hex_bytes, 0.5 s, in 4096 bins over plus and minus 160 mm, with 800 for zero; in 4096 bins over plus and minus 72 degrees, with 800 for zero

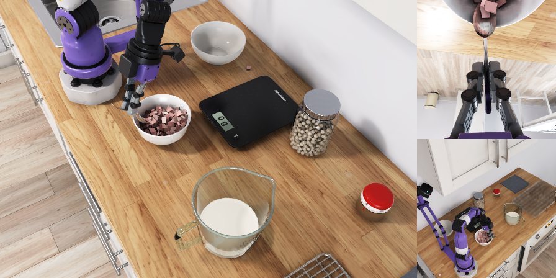R -131 636 598, -27 93 -24, 70 3 -71, 6. Camera 770, 4 78 63, 100 -5 0

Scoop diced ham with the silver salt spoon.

8A980B8F280282E7FFFFF
